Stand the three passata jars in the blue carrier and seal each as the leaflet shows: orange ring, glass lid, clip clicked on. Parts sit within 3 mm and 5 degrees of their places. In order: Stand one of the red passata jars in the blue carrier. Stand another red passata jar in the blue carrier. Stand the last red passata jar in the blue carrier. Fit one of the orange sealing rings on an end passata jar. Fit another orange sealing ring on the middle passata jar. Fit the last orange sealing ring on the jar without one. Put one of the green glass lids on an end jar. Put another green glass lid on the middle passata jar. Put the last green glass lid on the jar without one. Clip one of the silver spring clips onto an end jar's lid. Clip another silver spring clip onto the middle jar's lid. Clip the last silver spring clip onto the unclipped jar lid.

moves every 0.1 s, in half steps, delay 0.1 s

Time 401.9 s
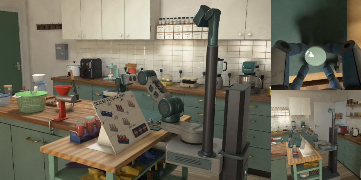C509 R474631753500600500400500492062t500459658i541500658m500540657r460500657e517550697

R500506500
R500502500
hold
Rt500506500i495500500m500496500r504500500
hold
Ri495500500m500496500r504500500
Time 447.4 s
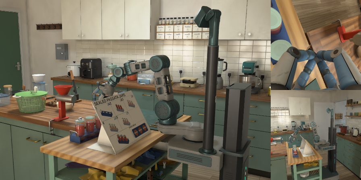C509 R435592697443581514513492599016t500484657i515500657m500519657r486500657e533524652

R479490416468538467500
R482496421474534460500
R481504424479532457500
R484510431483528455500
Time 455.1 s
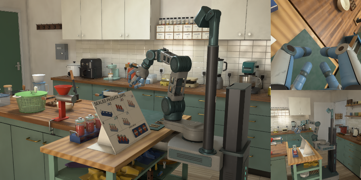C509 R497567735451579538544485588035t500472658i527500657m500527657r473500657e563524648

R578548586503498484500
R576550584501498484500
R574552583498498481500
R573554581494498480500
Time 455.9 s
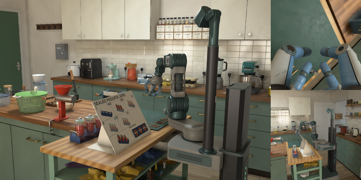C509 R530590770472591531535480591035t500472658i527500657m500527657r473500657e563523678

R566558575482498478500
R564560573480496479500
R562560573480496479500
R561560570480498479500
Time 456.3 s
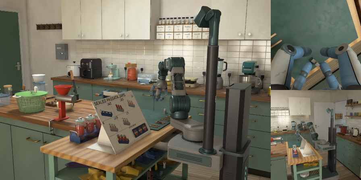C509 R543601784485597518530487594035t500472658i527500657m500527657r473500657e564529702

R554556565481498482500
R548550555484498486500
R538542543490500490500
R524530530495500493500
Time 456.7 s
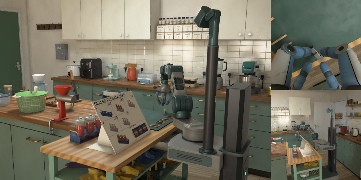C509 R557615798498600502527499596035t500472658i527500657m500527657r473500657e566544723

R513518517
R505506507
R502500502500500500500
hold
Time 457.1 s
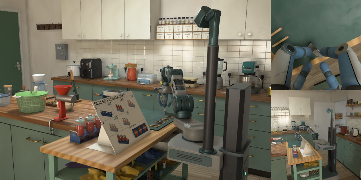C509 R559618801500600500527500596035t500472658i527500657m500527657r473500657e567551729

hold
hold
R500508500t500501499i498500499m500499499r502500499
R500518500t500504499i494500498m500494498r507500498
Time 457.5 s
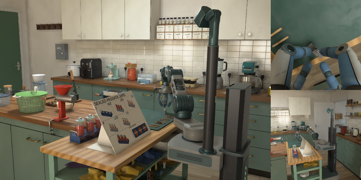C509 R559618801500600500527500596035t500473658i527500657m500527657r473500657e567551729

R500528500t500501500i499500500m500499500r502500500
R500534500t500503499i495500498m500495498r505500498
R500528502t500502500i499500501m500499501r500500501
R500520500t500501500i498500500m500499500r502500500
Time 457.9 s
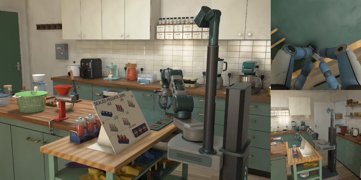C509 R559624801500600500527500596029t500475657i523500656m500523656r477500656e567552730

Rt500503499i496500499m500496499r505500499
R498502500t500499500i500500501m500500501r501500500
Rt500503499i496500498m500496498r504500498
Rt500502502i498500502m500499502r502500502
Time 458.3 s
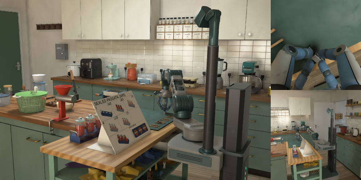C509 R559626801500600500527500596025t500477656i521500656m500522656r480500656e566553730

Rt500502501m500498501
Rt500502501r501500502
Rt500505500i496500500m500496500r504500500
Ri494500500m500496500r506500500
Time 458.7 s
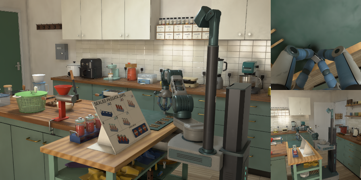C509 R559626801500600500527500596021t500479657i519500658m500520657r482500658e566553730

Rt500505500m500498500
Rt500499500i495500500m500501500r505500500
Rt500503499i497500498m500496498r503500498
Rt500506497i493500496m500491496r508500495
Ri492500495m500490496
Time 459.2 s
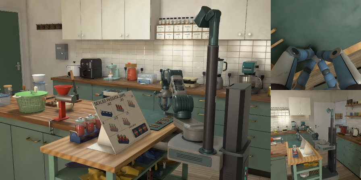C509 R559626801500600500527500596017t500482658i515500658m500519658r485500658e566553730

hold
hold
Rm500492496
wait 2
R500484498
R499466494
R491452476504500501500
R474446458505502503500
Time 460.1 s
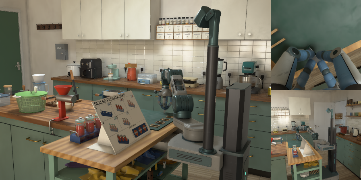C509 R559623801500600500527500596016t500483657i514500657m500518657r486500657e566551729

R450436446509504506500
R431428442510504508500
R416426441512504511500
R413428440512506513500
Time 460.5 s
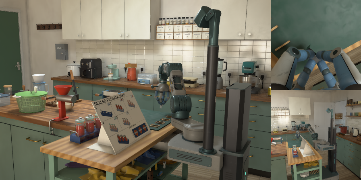C509 R549610791496600507529494595016t500483657i514500657m500518657r486500657e563538715

R411430438510506512500
R411432436508506512500
R410434432506506511500
R411438430504506511500
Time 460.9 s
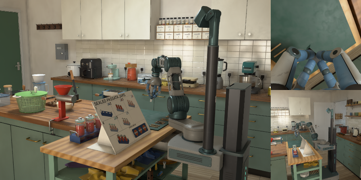C509 R532596780489598515533489594016t500483657i514500657m500518657r486500657e557529698

R412444426504506511500
R411448420502506511500
R412452414498506508500
R414456412494508507500
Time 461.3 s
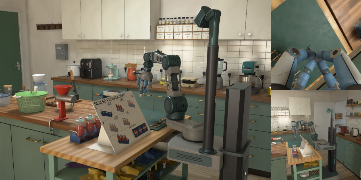C509 R510582762481596520540488591016t500483657i514500657m500518657r486500657e553525685

R415464408495508505500
R416472404493506505500
R415480402491506502500
R417486402492508500500
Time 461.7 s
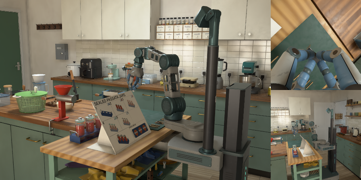C509 R491574742479596518545493589016t500483657i514500657m500518657r486500657e549523675

R417498400491508496500
R418506397489506494500
R421518401490506492500
R422528404490506490500
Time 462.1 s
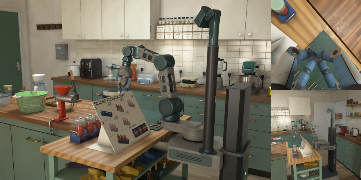C509 R473572721482598512550498587016t500483657i514500657m500518657r486500657e540524669

R423538402490504488500
R424544406490504488500
R429550411491506486500e420524462
R432556418493504486500e420530464
